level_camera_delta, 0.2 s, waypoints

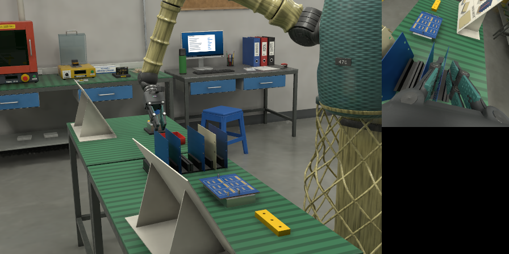R -136 467 1872, 24 71 -66, -94 0 -34, 16. Base. Camera 1468, -1 25 97, 100 2 0

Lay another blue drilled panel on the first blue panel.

R502509496501500499500
